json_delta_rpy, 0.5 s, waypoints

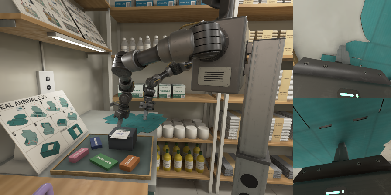R 574 -126 17, -3 31 -95, -99 -15 -2, 0. L 628 103 14, 28 4 -96, 13 -99 -1, 0. Base. Camera -81 819 396, 55 -81 -18, -83 -56 1

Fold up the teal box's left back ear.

{"right": {"position": {"x": 0.0, "y": -0.7, "z": -8.9}, "rotation": {"roll": 0.0, "pitch": 0.2, "yaw": 0.0}}, "left": {"position": {"x": 4.1, "y": -15.5, "z": 30.0}, "rotation": {"roll": -0.8, "pitch": 0.0, "yaw": 0.1}}, "base": {"forward": -0.1, "left": 0.0, "turn_left": 0.0}}
